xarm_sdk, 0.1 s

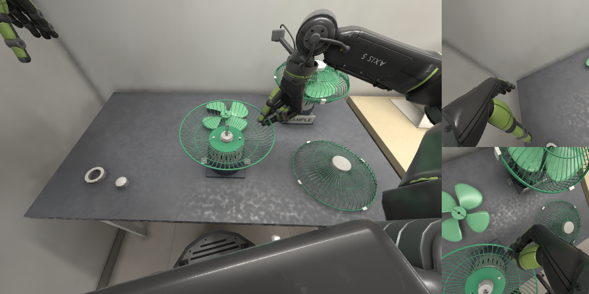R 404 -214 153, -13 67 -73, 13 -72 -68, 0, tips 15 41 124, 24 50 126, 6 52 125, -10 43 56, -22 42 51. L 526 262 352, 0 0 -100, -100 0 0, 96, tips 15 12 123, 21 -106 124, 4 -106 125, -13 -107 122, -28 -104 102. Base. Camera 94 -17 481, 58 -13 -80, -22 -98 0
right.set_servo_cartesian([403.6, -214.2, 153.0, -136.9, 0.4, 10.6])
right.set_gripper_position(0)
right.move_thumb(15.3, 41.0, 123.9)
right.move_index(24.2, 49.6, 125.5)
right.move_middle(5.7, 51.5, 124.5)
right.move_ring(-10.3, 42.9, 55.9)
right.move_little(-22.1, 42.1, 50.8)
left.set_servo_cartesian([526.2, 262.4, 351.6, 179.9, 0.0, -90.0])
left.set_gripper_position(850)
left.move_thumb(15.1, 12.0, 123.1)
left.move_index(21.1, -105.6, 124.2)
left.move_middle(4.0, -106.2, 125.3)
left.move_ring(-12.5, -106.9, 121.5)
left.move_little(-28.1, -104.4, 102.2)
base.move(0.0, 0.0, 0.0)

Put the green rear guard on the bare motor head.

right.set_servo_cartesian([403.5, -214.3, 153.1, -136.6, 0.4, 10.5])
right.set_gripper_position(1)
right.move_thumb(23.3, 80.0, 100.9)
right.move_index(17.1, 28.6, 114.5)
right.move_middle(4.7, 34.5, 114.5)
right.move_ring(-10.6, 42.4, 55.7)
right.move_little(-21.7, 42.1, 50.7)
left.set_servo_cartesian([526.1, 262.6, 351.6, 179.9, -0.1, -90.0])
